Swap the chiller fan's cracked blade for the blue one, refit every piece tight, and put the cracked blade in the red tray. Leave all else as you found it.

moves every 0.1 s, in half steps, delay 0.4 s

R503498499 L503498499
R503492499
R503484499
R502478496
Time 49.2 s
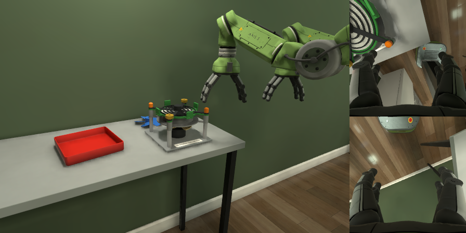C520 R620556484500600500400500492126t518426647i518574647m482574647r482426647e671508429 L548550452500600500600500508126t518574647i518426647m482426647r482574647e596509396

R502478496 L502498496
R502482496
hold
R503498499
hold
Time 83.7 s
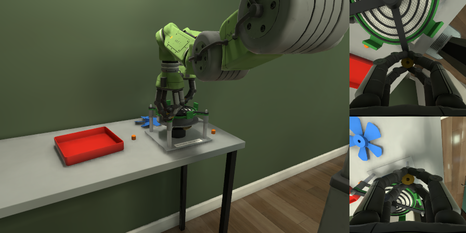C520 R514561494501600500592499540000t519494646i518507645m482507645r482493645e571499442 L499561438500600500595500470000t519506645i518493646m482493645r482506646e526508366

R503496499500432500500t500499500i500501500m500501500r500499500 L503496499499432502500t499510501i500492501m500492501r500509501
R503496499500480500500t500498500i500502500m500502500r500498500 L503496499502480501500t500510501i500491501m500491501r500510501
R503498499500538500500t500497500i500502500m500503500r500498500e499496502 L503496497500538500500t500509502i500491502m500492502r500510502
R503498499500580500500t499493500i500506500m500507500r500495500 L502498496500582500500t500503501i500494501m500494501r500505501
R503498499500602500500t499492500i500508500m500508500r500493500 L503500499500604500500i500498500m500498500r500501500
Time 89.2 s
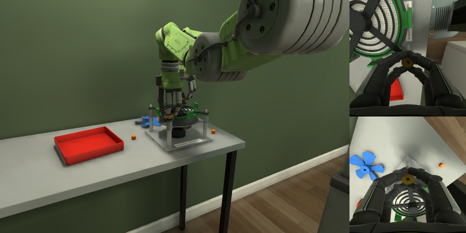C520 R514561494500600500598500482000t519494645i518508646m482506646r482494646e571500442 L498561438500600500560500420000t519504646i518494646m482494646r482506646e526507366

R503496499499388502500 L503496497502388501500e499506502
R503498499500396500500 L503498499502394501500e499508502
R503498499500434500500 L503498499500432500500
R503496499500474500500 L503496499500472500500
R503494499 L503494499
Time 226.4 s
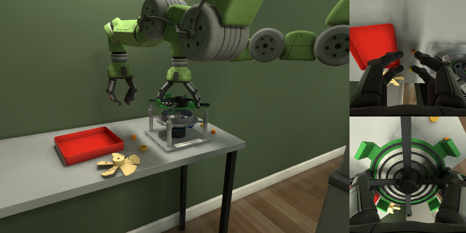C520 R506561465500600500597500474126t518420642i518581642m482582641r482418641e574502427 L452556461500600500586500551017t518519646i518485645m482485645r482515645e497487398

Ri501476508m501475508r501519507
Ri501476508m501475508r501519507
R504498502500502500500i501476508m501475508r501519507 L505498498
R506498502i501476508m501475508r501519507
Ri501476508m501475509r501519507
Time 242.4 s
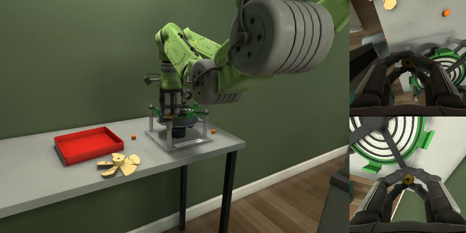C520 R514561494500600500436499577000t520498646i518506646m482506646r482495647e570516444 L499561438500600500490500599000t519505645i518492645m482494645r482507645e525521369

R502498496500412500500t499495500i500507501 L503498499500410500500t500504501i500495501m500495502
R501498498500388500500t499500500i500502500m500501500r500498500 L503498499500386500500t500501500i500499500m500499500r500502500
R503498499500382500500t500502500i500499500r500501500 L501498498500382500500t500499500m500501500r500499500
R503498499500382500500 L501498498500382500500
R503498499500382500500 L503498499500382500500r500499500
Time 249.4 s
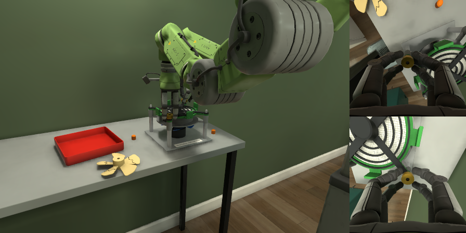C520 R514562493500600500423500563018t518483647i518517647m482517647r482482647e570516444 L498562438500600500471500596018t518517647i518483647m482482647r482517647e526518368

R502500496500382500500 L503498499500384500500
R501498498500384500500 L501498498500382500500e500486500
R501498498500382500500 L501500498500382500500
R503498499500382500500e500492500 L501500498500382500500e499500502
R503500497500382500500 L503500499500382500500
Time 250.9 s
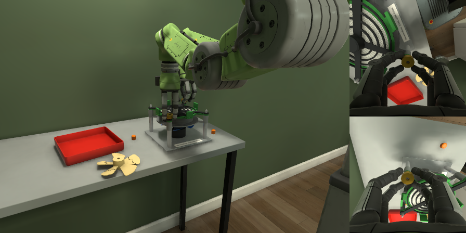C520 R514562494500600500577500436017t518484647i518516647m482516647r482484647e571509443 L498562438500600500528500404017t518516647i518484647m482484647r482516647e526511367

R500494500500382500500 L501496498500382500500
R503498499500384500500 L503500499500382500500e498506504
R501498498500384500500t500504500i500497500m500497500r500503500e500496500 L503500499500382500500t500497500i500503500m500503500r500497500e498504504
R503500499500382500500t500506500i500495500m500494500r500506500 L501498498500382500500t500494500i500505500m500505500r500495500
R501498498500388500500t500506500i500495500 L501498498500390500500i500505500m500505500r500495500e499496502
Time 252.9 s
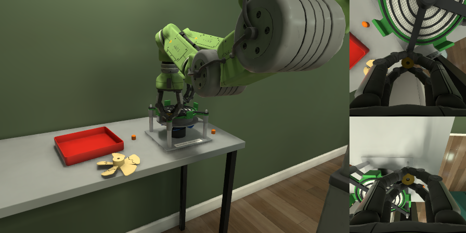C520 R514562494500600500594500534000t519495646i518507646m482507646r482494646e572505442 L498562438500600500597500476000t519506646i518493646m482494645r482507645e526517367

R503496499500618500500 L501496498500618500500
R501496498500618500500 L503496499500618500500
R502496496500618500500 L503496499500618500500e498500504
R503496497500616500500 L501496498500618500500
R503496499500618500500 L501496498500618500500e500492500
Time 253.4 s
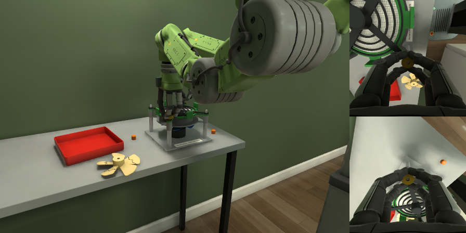C520 R514562494500600500577500437000t519496646i518506645m482507646r482494646e571509443 L498562438500600500529500404000t519506646i518493645m482494645r482507645e526521368

R501496498500618500500 L501496498502616501500
R502496496500618500500 L501496498501616503500e500496500
R501496498500618500500 L501496498499618502500
R503496499500618500500 L501496498500620500500e499494502
R503496499500618500500 L501496498500618500500
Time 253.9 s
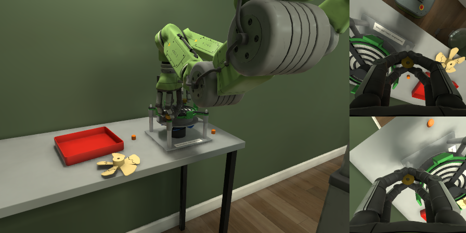C520 R514562494500600500484500401000t519496646i518506645m482507646r482494646e571512443 L498562438500600500432500427000t519506646i518493645m482495645r482506645e526521368

R501496498500618500500 L501496498500618500500
R501496498500616500500 L501496498500618500500e499496502
R503496499499618502500 L501496498500618500500
R503496499499618502500 L501496498502616501500
R501496498500618500500 L501496498502618501500e499498502
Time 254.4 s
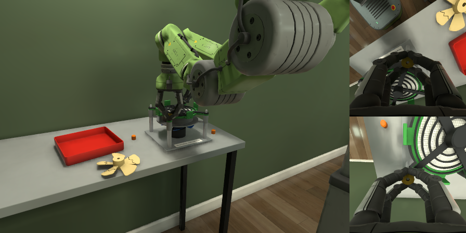C520 R514562494500600500407500464000t519496646i518506645m482507646r482494646e571515443 L499562438500600500402500522000t519506646i518493645m482495645r482506645e526522369

R501496498500618500500i500489495 L501496498500618500500t499493497i500512495
R501496498500616500500t499503498i500494497m500493497r500507497 L501496498500616500500t499497498i500507497m500505497r500495497
R503496499500610500500t499495500i500503500m500502499r500498499 L501496498502610501500t499505500i500498500m500496500r500503500
R503496497500572500500t499489501i500509501m500509501r500491501 L501496498502572501500t499510501i500492501m500490502r500509502
R503496497499522502500t499489501i500510501m500510501r500490501 L500494500500522500500t499510501i500491501m500489502r500510502
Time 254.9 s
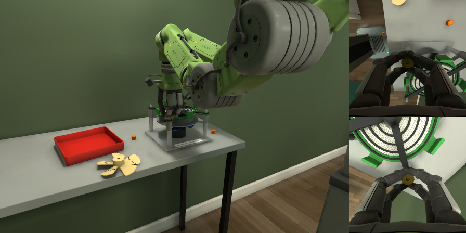C520 R514562494500600500422500562000t519496646i518506645m482507646r482494646e570516444 L499562438500600500470500595000t519506646i518493646m482495645r482506645e526521369

R502496496499458502500t500490501i500510501m500509501r500490501 L501496498500458500500t500509501i500492501m500489502r500510502
R501498498500412500500t500496500 L502500496500410500500t500503500i500496500m500492500
R501498498500388500500t501500500i500501500m500501500r500499500 L503500497500388500500i500499500m500497500r500502500
R503498499500382500500t500501500 L503500499500382500500t500499500m500501500r500499500
R503500497500382500500t500501500m500499500 L503500499500382500500t500499500i500501500
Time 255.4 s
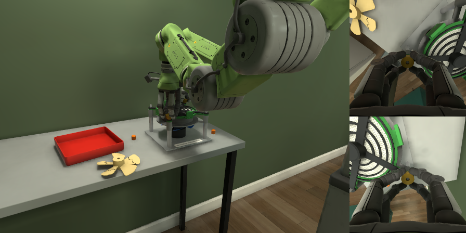C520 R514562494499600500469500595013t518485647i518514646m482514647r482486647e570517444 L498561438500600500528500596014t518515647i518486646m482486647r482514647e525523369

R503500497502382501500 L503498499500384500500
R501498498502382501500 L503498499500384500500
R503498499500382500500 L501498498500382500500
R501496498500382500500 L501500498500382500500
R503498499500382500500e498494504 L501498498502382501500e501486498
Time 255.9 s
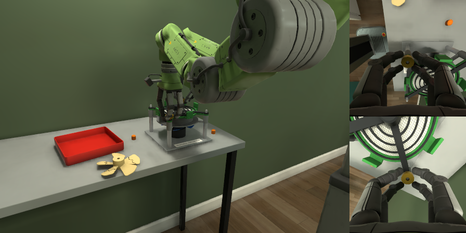C520 R514562494500600500404500526017t519483647i518517646m482517647r482483647e571515443 L498562438500600500434500575017t518516647i518484647m482483647r482516647e526517368

R503500499500384500500 L503498499502384501500
R503498499502384501500e498496506 L503498499500384500500e499492502
R501498498502382501500 L503498499500384500500
R501498498502382501500 L501498498500382500500e499502502
R501498498500382500500 L501498498500382500500
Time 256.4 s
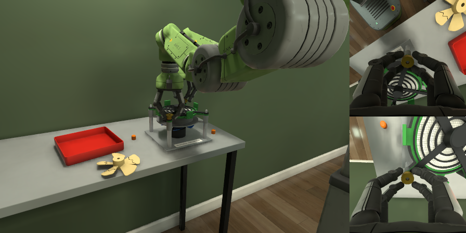C520 R514562494500600499429499430017t518483647i518516646m482516647r482484647e571514444 L498562438500600500402500481016t518516647i518484646m482483647r482516647e526512367

R503498497500382500500 L501500498502382501500e499502502
R503498499500384500500e500492500 L503500499502382501500e499504502
R503498499502384501500 L501498498500382500500
R501500498502382501500 L501498498501382498500e498500504
R501498498500382500500e499494502 L501498498500384500500e499502502
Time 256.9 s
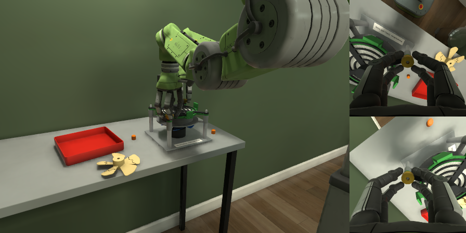C520 R514562494500600500525500403017t518483647i518516646m482516647r482484647e571512443 L498562438500600500466500406016t518516647i518484646m482483647r482516647e527511367

R503498497500382500500 L503500499500384500500e499506502
R503496499502384501500e500494500 L503498499502382501500e499502502
R503498499502382501500 L503498499502382501500
R501500498500384500500 L502500496500384500500e499502502
R501498498500382500500 L501498498500382500500
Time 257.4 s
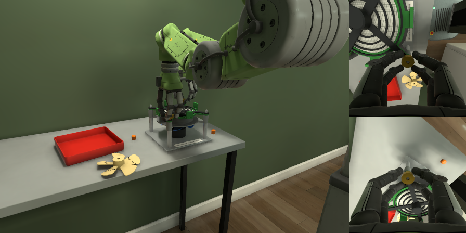C520 R514562494500600500596500472017t518483647i518516646m482516647r482484647e571510443 L498562438500600500564500423016t518516647i518484646m482483647r482516647e526511367

R503500499500382500500 L501498498500382500500e498504504
R503498499500382500500 L503498499500382500500
R503498499500392500500t500503500i500498500m500497500r500503500 L501498498500390500500t500497500i500503500m500504500r500496500e499502502
R501498498500428500500t500505500i500496500m500495500r500505500 L501500498500428500500t500495500i500505500m500506500r500494500
Rt500505500i500495500m500495500r500505500e503462499 Lt500495500
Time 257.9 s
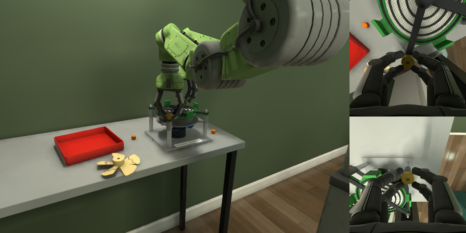C520 R514562494500600500565500576017t518483647i518516646m482516647r482484647e571508443 L499562438500600500596500527016t518516647i518484646m482483647r482516647e526511367

Rt500505500i500495500m500495500r500505500e503466499 L503500499500496500500t500495500i500505500m500506499r500494499
R503500497t500505500i500495500m500495500r500505500 Lt500495500i500505500m500506499r500499499
Rt500501500i500495500m500499500r500505500 Lt500495500i500501500m500503500
Rt500501499i500499499m500498499r500502499 Lt500498499i500504498m500504498r500495498
R503500499500506500500t500505498i500494497m500492497r500506497 L501500498500506500500t500495497i500509496m500509496r500488496
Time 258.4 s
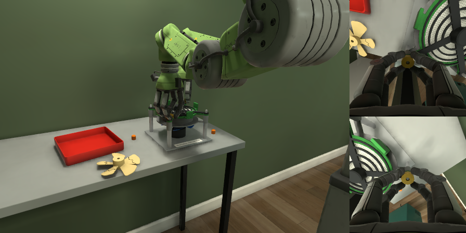C520 R514562494500600500518500598009t518488647i518513646m482512647r482488647e571505443 L498562438500600500570500571008t518512647i518488647m482488647r482512647e526511367

R503500499500542500500t500509496i500489495m500487494r500510495 L501500498500542500500t500495496i500511495m500510495r500487495
R501498498500584500500t500510495i500487494m500485493r500512494 L503498499500580500500i500510496r500489496
R501498498500606500500t500509496m500487494r500512495 L503498499502602501500t500494498
R501496498502610501500 L503496499502606501500t500495498i500509496m500509496r500490496
R503496499502612501500e497506501 L503496499500608500500t499494498i500510496m500510496r500489495e497524507
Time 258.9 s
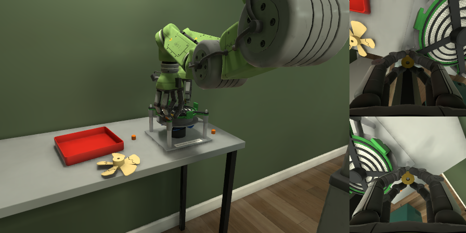C520 R514562494500600500522500597004t519490647i518510646m482511647r482491646e572505443 L498562438500600500573500568003t519509646i518490646m482491646r482510646e526511367

R501496498500612500500 L503496499500608500500t499494497i500511495m500511495r500488495
R501496498499610502500 L501496498500608500500
R503496499500610500500 L501496498500608500500
R503496499500612500500 L503496499500608500500
R501496498500612500500 L503498499500606500500
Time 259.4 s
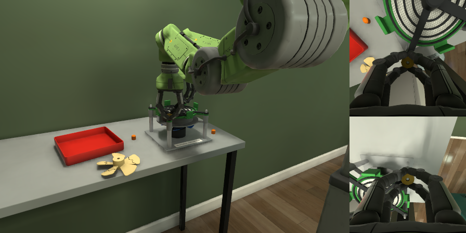C520 R514562494500600500592500540000t519494645i518507645m482507645r482494645e571508443 L498562438500600500599500485000t519506645i518492645m482494645r482507646e526516367

R503496499502610501500 L503496499500606500500
R503496499500610500500 L503496499500606500500
R503496499500610500500 L503498499500608500500
R503496499500612500500 L501498498500608500500e499496502
R503496499500612500500 L501496498500608500500
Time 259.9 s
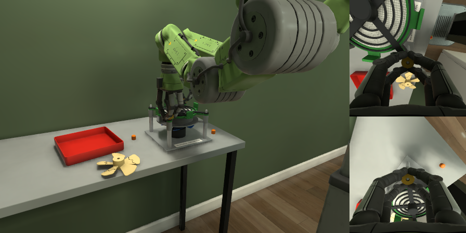C520 R514562494500600500584500446000t519494645i518507645m482507645r482494645e571511443 L498562438500600500546500411000t519506645i518493645m482494645r482507646e526520368

R503496499500610500500 L501496498500606500500e500494500
R503496497500612500500 L501496498500608500500
R502496496500610500500 L501496498500606500500
R501496498500612500500 L501496498500608500500e499498502
R503496499500610500500 L501496498502608501500
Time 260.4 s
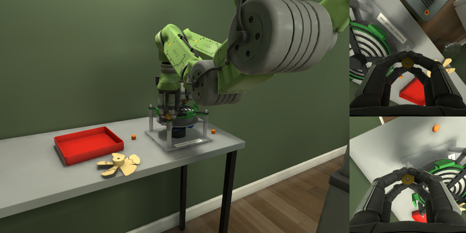C520 R514562494500600500502500400000t519494645i518507645m482507645r482494645e571514443 L498562438500600500454500411000t519506645i518493645m482495645r482506645e526521368

R503496499500612500500t499503499i500495498m500493497r500506497 L501496498502608501500e500494500
R503496499500612500500 L501496498500608500500
R502496496499610502500 L501496498499606502500
R501496498499610502500i500495498 L501496498499606502500e499498502
R503496499500612500500 L501496498500608500500
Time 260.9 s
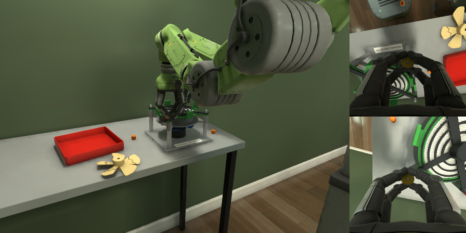C520 R514562494500600501418500443000t519495645i518506645m482507645r482495645e571516443 L499562438500600500401500486000t519506645i518492645m482495645r482506645e526521368

R503496497500604500500t500506497i500494497m500490496r500507497 L501496498500602500500
R501496498500568500500t500508497i500493497m500488495r500507497 L501496498502566501500e499498502
Rm500486494 L501496498502528501500
R503498497500488500500m500487494r500505497 L501500498500490500500e498504506
L501500498
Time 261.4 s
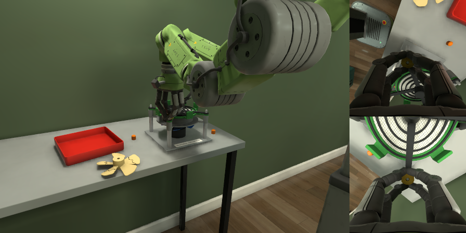C520 R514562494500600500407500536000t519493646i518504644m482508646r482497644e570517443 L499562438500600500430500572000t520503644i518492645m482497644r482507646e526522369

Ri500495497
hold
hold
R501494498502470501500t499506497i500496497m500488495r500504497 L501496498500468500500t499501501i500512495m500505498r500489495
R501492498502444501500t499500499i500503500m500495498r500497500e500500500 L501494498500442500500t499507502i500505497m500497500r500496497e501476498
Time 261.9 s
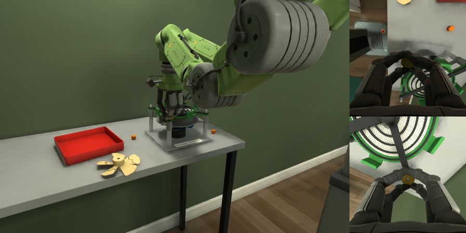C520 R514562494500600500412500547000t519494646i518502644m482508646r482499644e570517444 L499562438500600500440500580000t520500642i518491646m482499643r482507646e526522369

R501490498500454500500t499491500i500511502m500506500r500488502e498498504 L501494498500452500500t499514503i500495500m500488502r500507500
Rt499487501i500514502m500512501r500485502e496496505 Lt499516503i500489501m500485502r500514501
Rt499486502i500514502m500514502r500485502 Lt499515503i500487502m500485502r500515502
Ri500512501m500510501r500488501 Lt499508501i500489501m500487501
Rt500497500i500505500m500504500r500495500 Lt500502501i500495501m500495501r500504501
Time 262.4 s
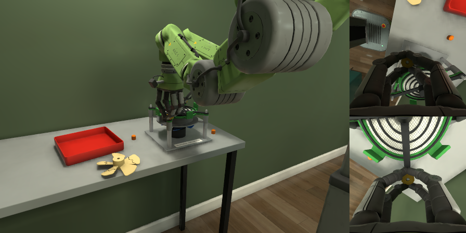C520 R514562494500600500403500523000t519493645i518507645m482507645r482494645e570517444 L498562438500600500421500562000t520506644i518492645m482494645r482506645e526519368

Rt500501500i500501500r500499500 Lt500499500i500499500m500499500
R503502499i500498500m500499500r500502500 Li500502500m500502500r500499500
hold
R503500497
hold
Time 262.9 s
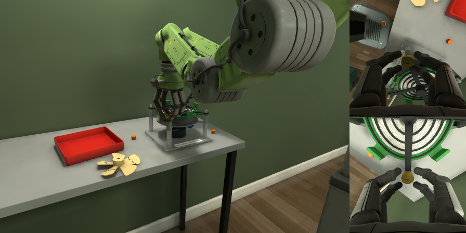C520 R514561494500600500402500522025t518480647i518521647m482520646r482479647e570517444 L498562438500600500420500561025t519520647i518479647m482479647r482520647e526519368

hold
hold
R503474499 L503476499
R505452498t500497500i500502500m500503500r500497500 L500454500t500503500i500497500m500498500r500503500
R519450490502496501500t500496500i500504500m500504500r500496500e496490505 L487452510t500504500i500496500m500497500r500504500e491460518
